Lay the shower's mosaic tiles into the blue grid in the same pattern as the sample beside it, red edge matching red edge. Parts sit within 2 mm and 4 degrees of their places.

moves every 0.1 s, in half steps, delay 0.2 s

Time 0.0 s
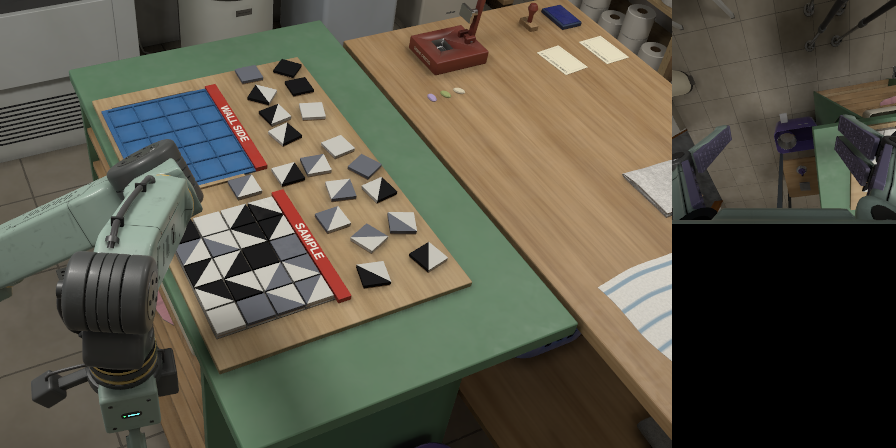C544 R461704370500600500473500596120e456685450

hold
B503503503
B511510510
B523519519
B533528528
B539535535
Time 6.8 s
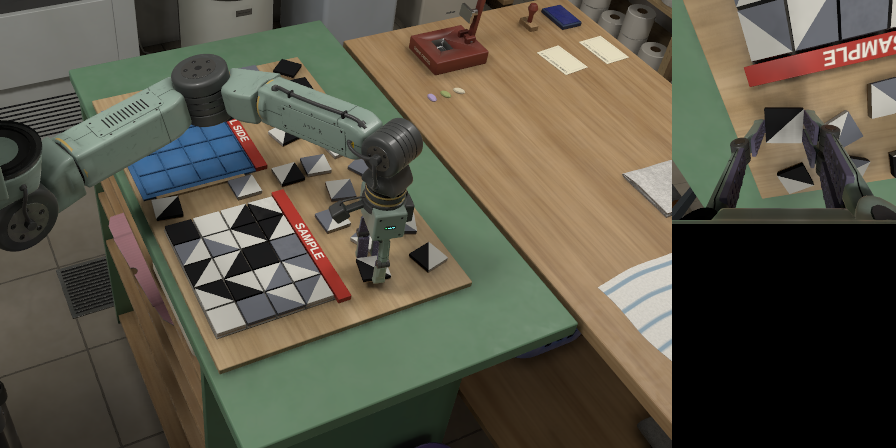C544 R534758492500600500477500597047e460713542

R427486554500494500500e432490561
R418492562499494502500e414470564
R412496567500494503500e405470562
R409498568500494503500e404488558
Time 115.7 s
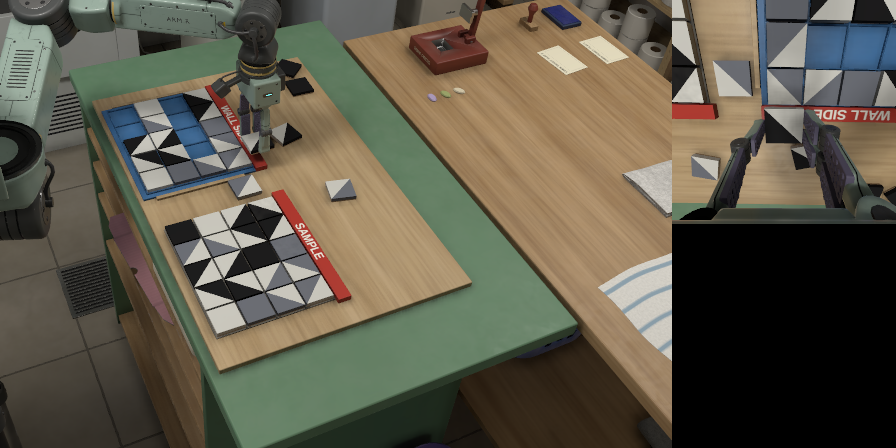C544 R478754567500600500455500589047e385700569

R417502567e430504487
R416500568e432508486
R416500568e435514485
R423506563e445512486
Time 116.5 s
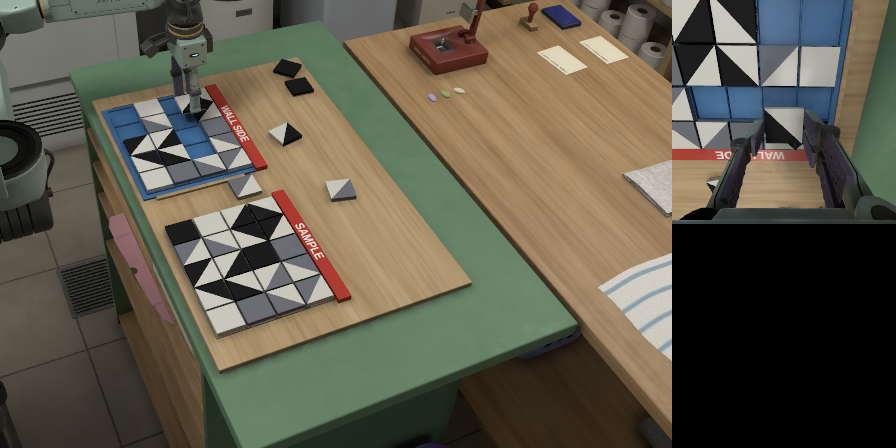C544 R444756595500600500456500590047e359705563

R483508515500500500500
hold
R499502502
hold
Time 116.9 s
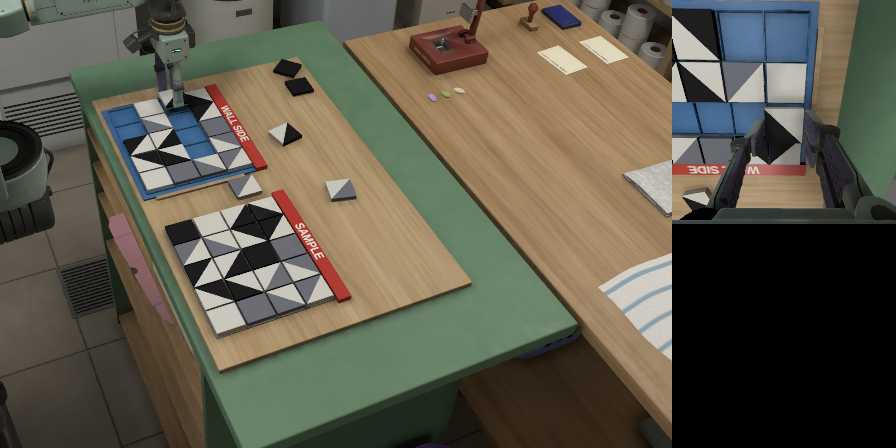C544 R438758599500600500456500590047e356706562

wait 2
R500508500
R500516500
R500516500
R500512500
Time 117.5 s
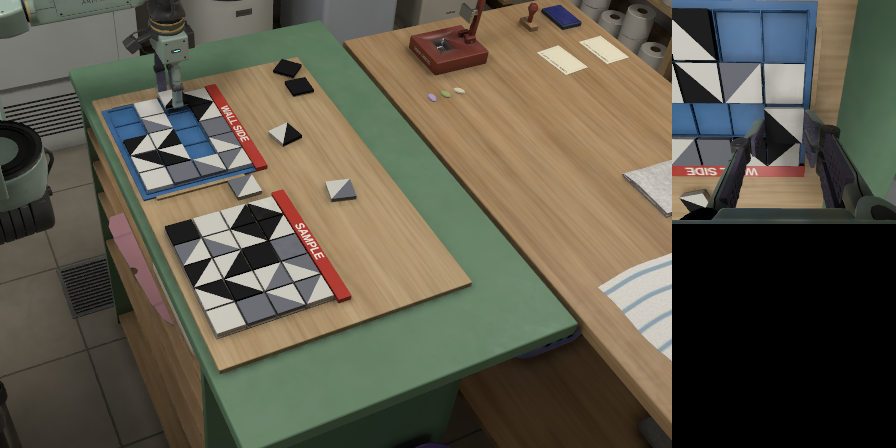C544 R438759599500600500456500590047e356707562

R498508499
R500504500500500500510
R500502500500500500509
hold
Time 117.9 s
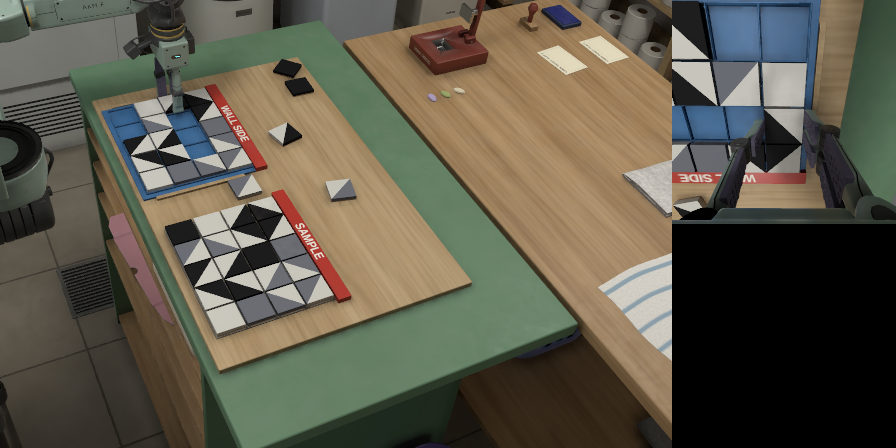C544 R438762599500600500456500590047e356708563

hold
hold
hold
R500498500
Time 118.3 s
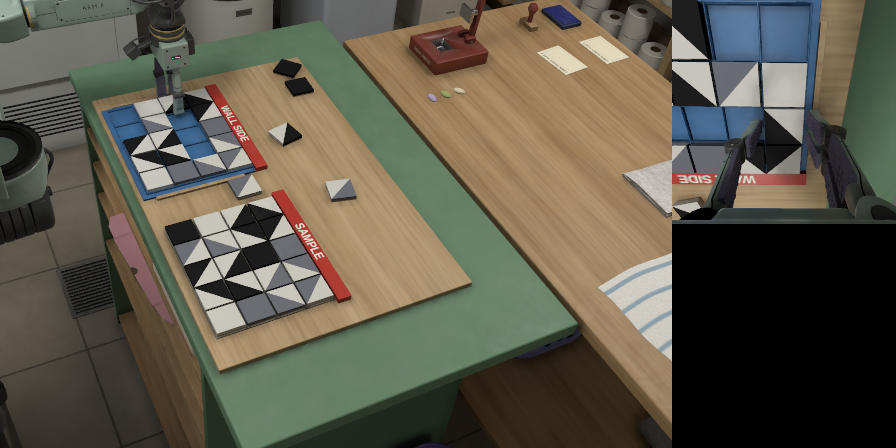C544 R438762599500600500456500590056e356708563

R500488500
R503476500
R517464501500496500500
R533460504500490500500
R559466507500482500500e557472516
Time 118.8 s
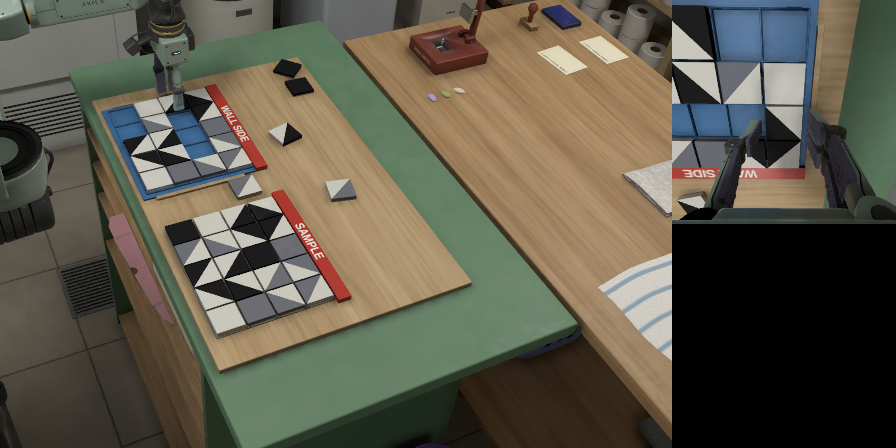C544 R439757600500600500455500589056e357707563

R581478509500474500500e576474521
R599488511500468500500e596482524
R607492515500466500500e602492521
R609496515500466500500e608494516
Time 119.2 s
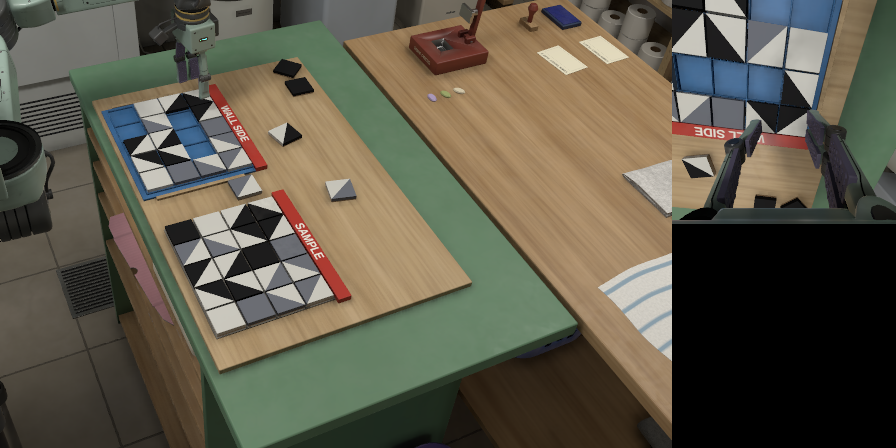C544 R455752601500600500440500580056e373702567

R614498513501464498500
R614500513503464500500
R611502513503466500500
R608502513501466498500e618504488
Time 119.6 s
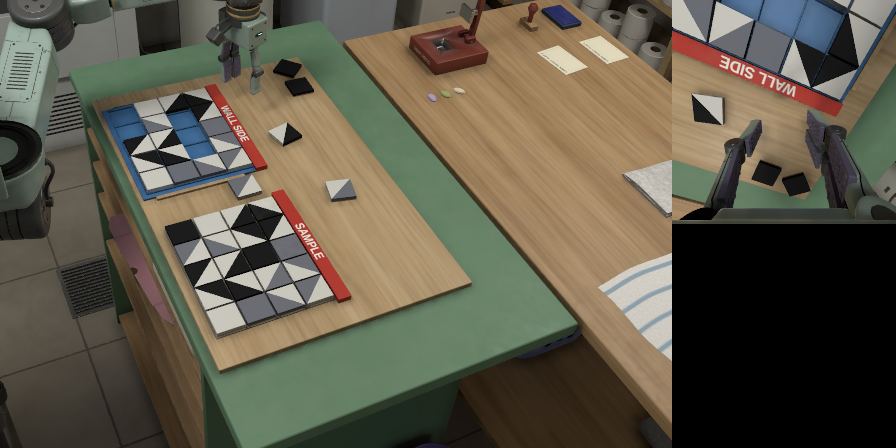C544 R479751604500600499422500562056e396702569

R601502513501468498500e612504480
R582500510501474498500e596508478
R563502508503480500500e577508478
R541502507503486500500
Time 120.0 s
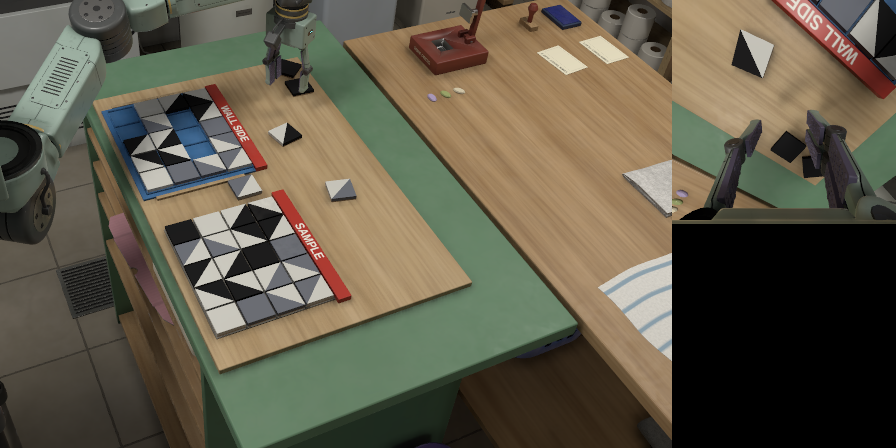C544 R500751607500600499410500543056e421703566

R525500505501492498500
hold
hold
hold
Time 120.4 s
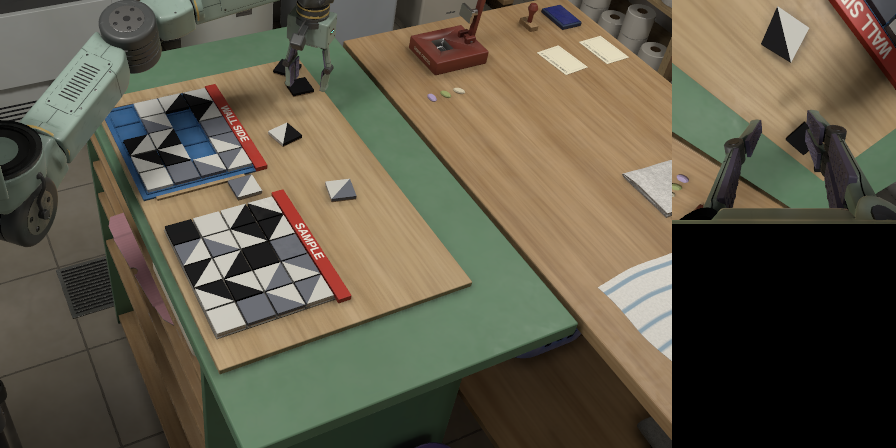C544 R506752607500600499407500536056e429704563

hold
B500502500
B500508500
B502516500
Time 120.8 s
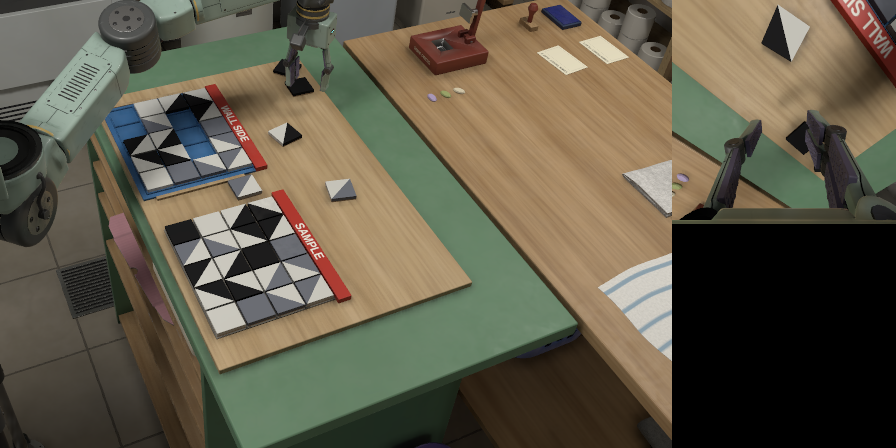C544 R506751608500600500407500536056e428704563

B503525500
B504531500
B504535500
B504538500
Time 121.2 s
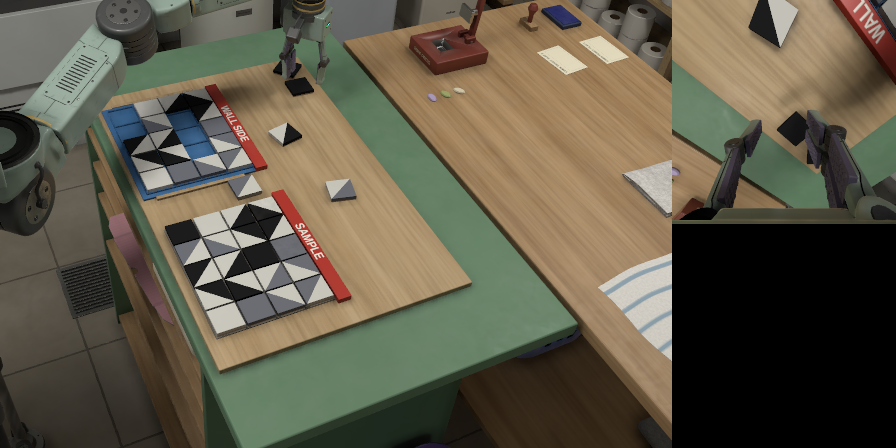C544 R503752616500600500407500536056e425704572

B504538499
B504536499
B504530500
B503524500
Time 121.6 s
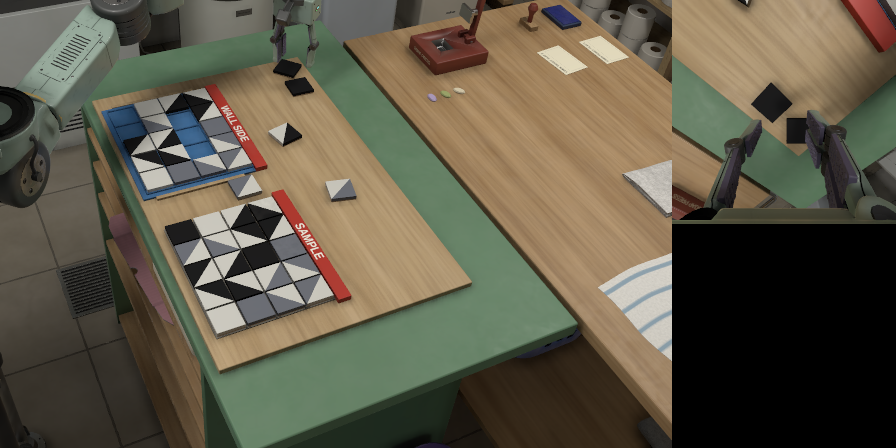C544 R497752631500600500407500537056e420704587

B502516500
B500508500
hold
hold
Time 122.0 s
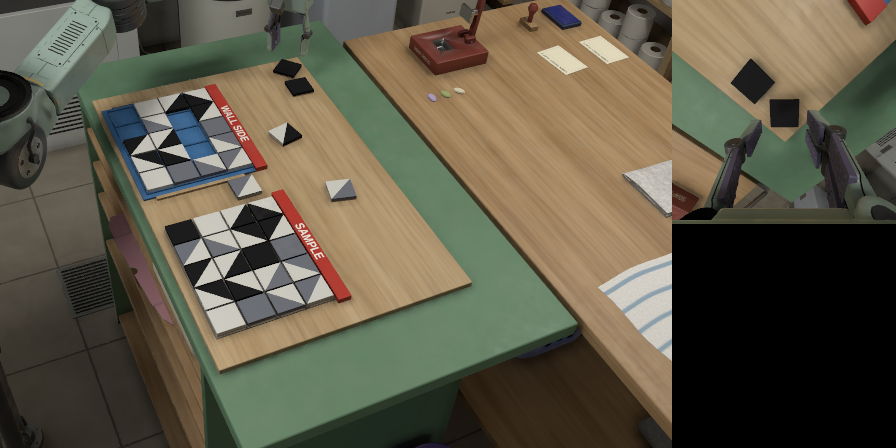C544 R495752639500600500407500537056e417704594

hold
hold
hold
hold
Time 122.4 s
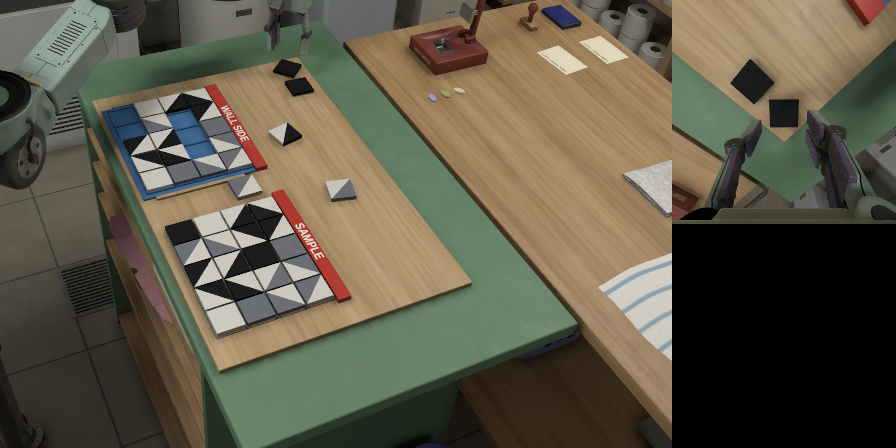C544 R495752638500600500407500537056e417704594

R500504500
R500512500
R502524501
R502534501
R500532500
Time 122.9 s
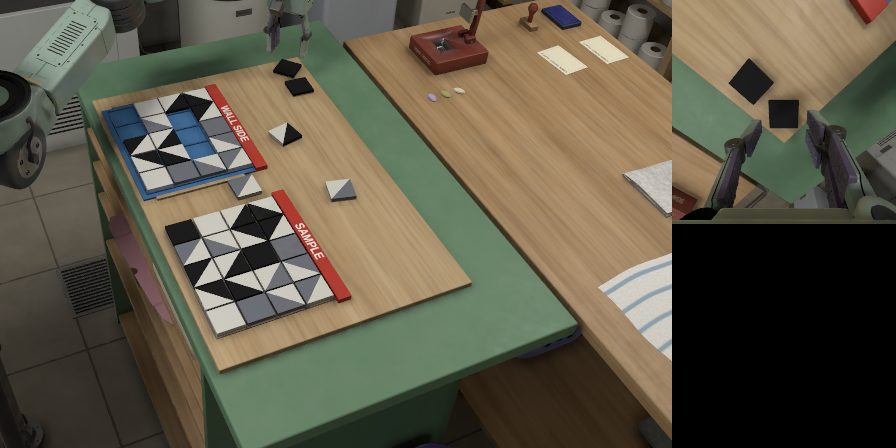C544 R495754638500600500407500537056e417706594

R500522500
hold
R500502500
R500500500
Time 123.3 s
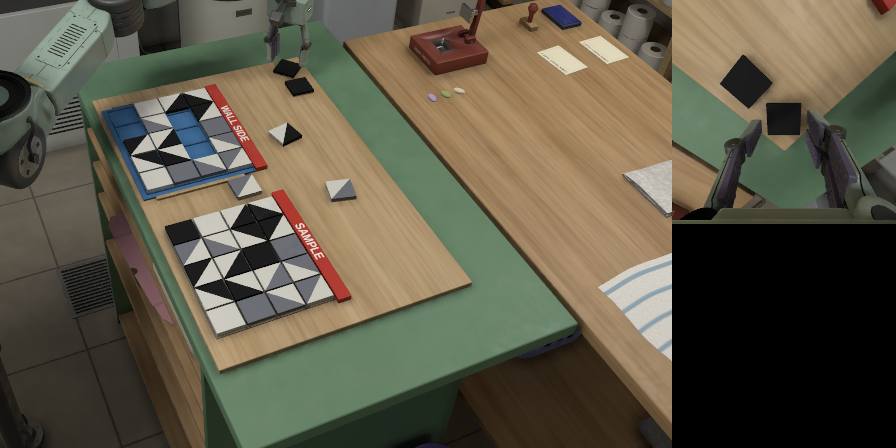C544 R495759638500600500407500537056e416708595

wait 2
R500512497
R500524497500498500500
R498524499
R500516500
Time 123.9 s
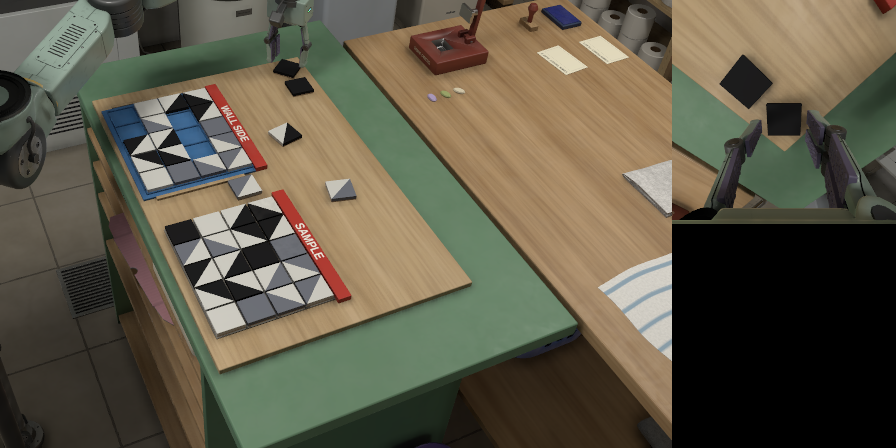C544 R495760638500600500407500536056e415709596

R500506500
hold
R500500500500500500488
hold
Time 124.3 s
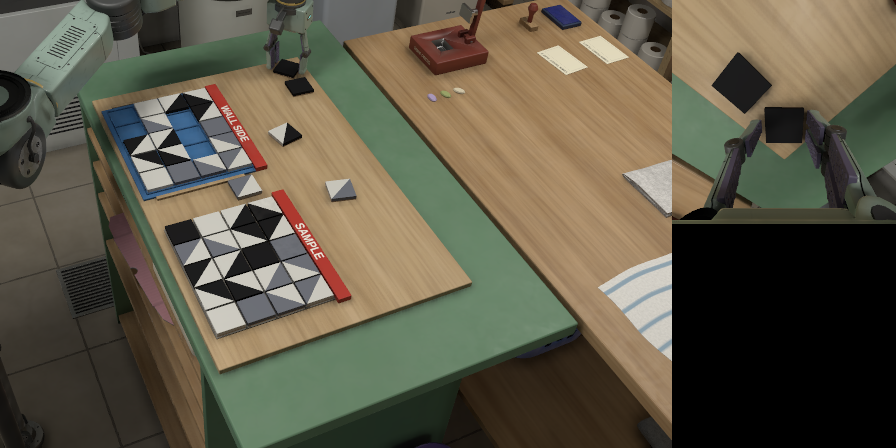C544 R495763638500600500407500536056e415710596

hold
hold
R500500500500500500494
hold
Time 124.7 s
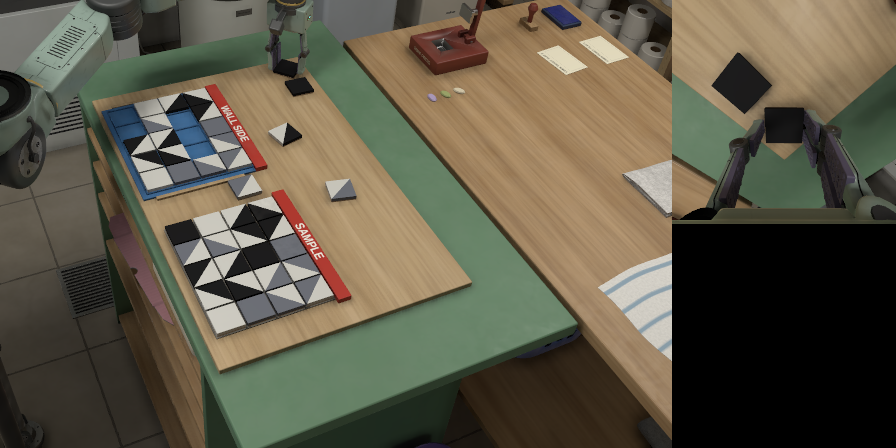C544 R495763638500600500407500536047e415710596

hold
hold
R500498500
R500486500
R498472499
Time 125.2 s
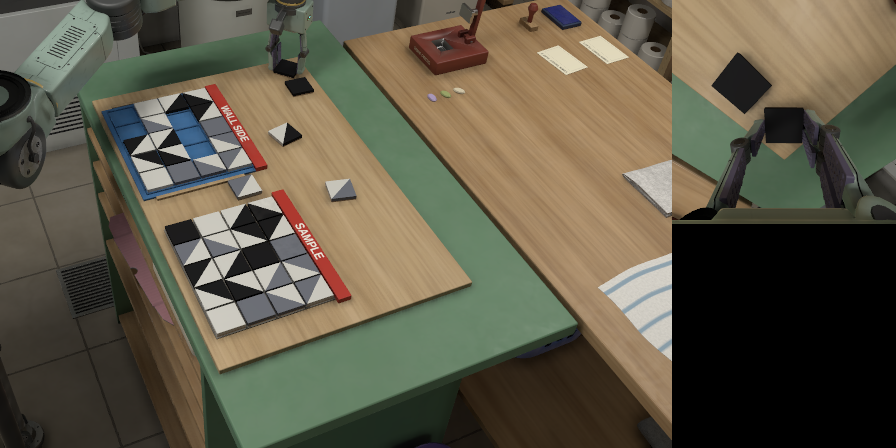C544 R495763638500600500407500536047e415710596

R486466491500504500500e482474500
R470466480500508500500
R447474470500514500500
R429482457500520500500
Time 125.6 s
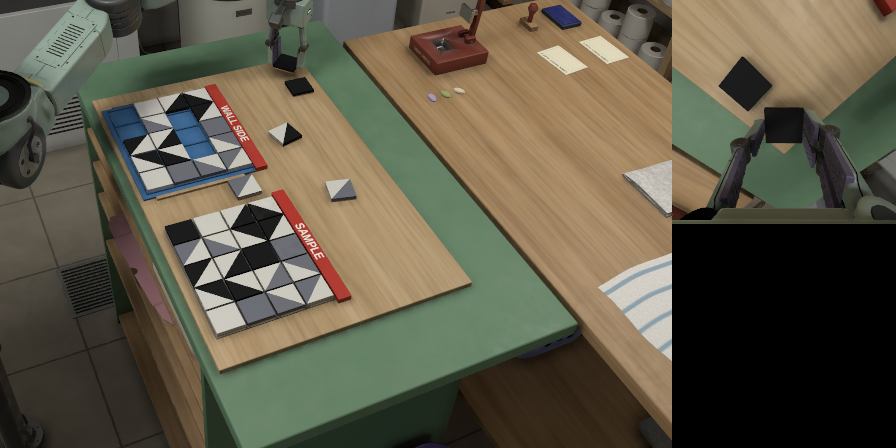C544 R493758637500600500407500538047e411706597

R414490448499524502500e389480515
R406492441499524502500e387482509
R401496437497526500500e385486502
R402498440496526502500e393490495
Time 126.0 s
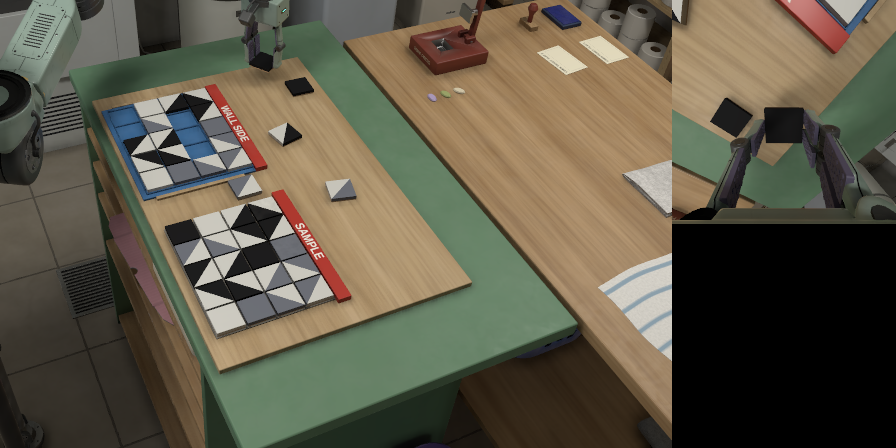C544 R477754627500600501414500551047e388701600

R398500438497528503500e392494490
R401500437499528502500e396500485
R403502439497528500500e397502478
R400502439496526502500e401506473
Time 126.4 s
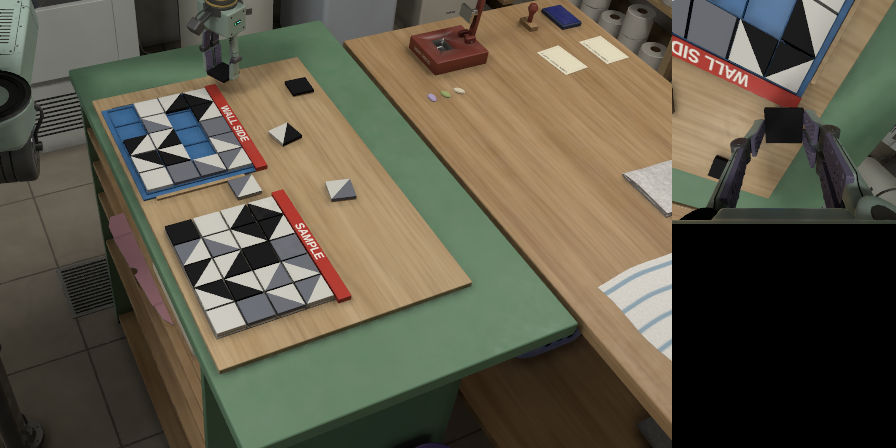C544 R457754614500600501425499566047e365700598

R398500438497526503500e401504466
R403500439499526502500e405510461
R406506441499526502500e408516458
R414512448499524502500e418522459
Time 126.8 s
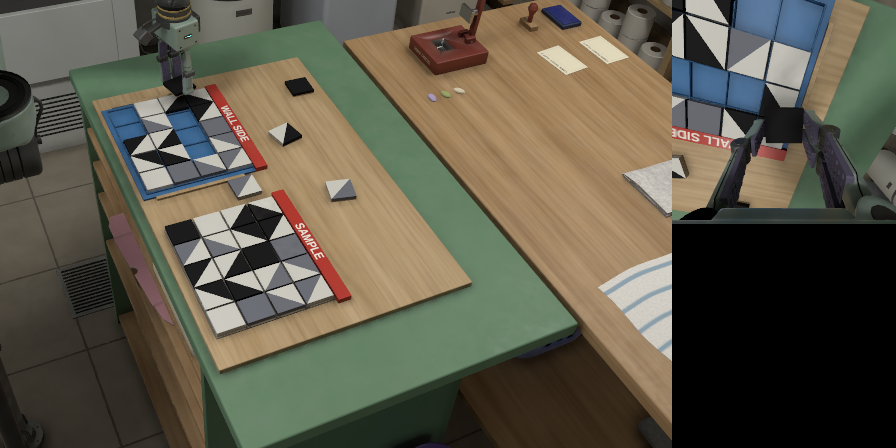C544 R436754601500600501439499579047e343701591

R426514455499522502500e431524462
R441516465497518500500e445522466
R464512478497510500500e466516478
R482508488499504502500
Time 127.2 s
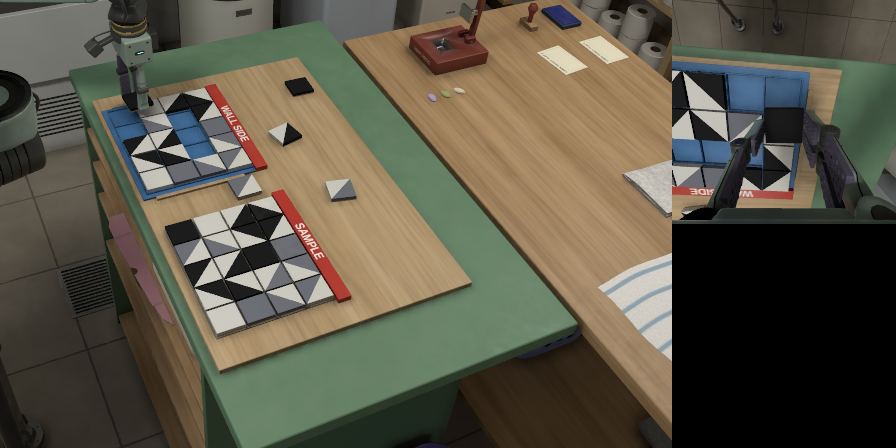C544 R419757591500600501453499588047e328706582

R492504494499502502500
hold
hold
hold
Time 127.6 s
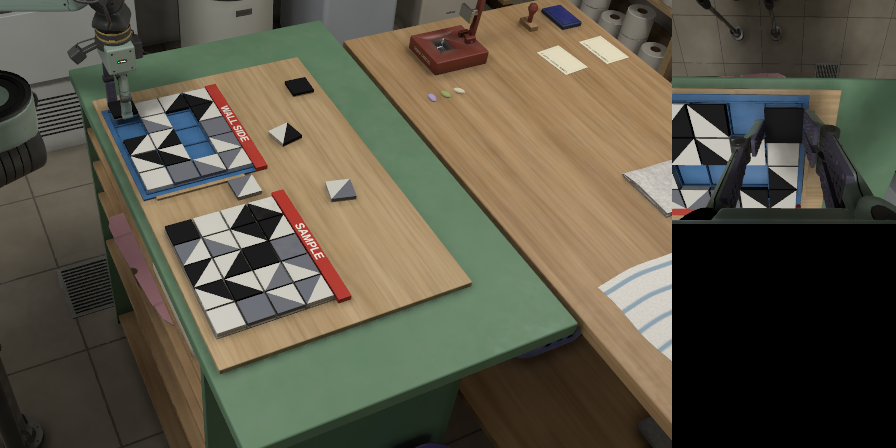C544 R415758588500600500456500590047e326707581

hold
R500508500
R500516500
R500516500
R500512500501500498500
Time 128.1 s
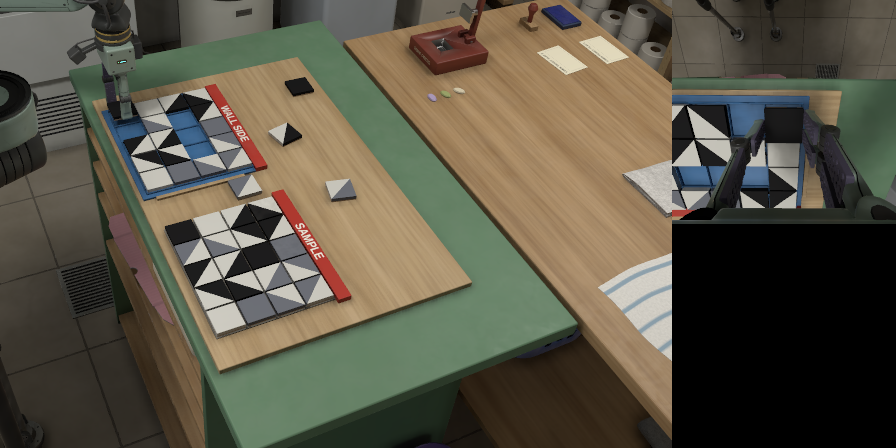C544 R415759588500600500456500590047e325708581

R500508500
R500504500500500500510
R500502500499500502509
R500502500500500500500
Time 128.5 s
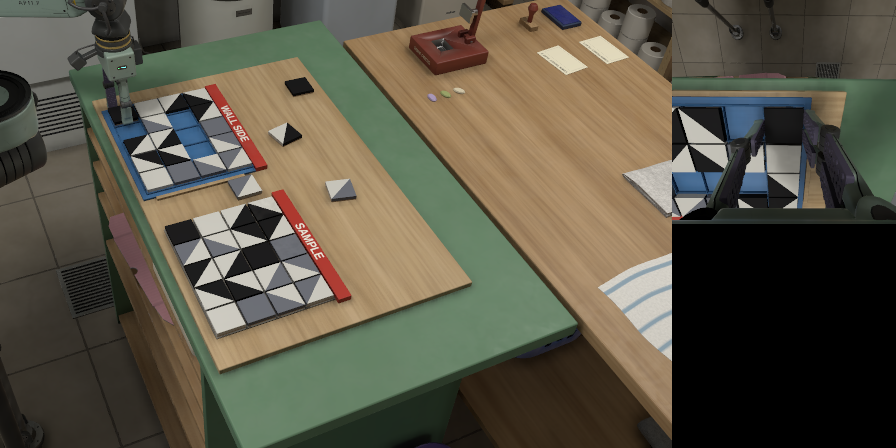C544 R415761588500600500456500590047e325709581

hold
hold
hold
R500498500
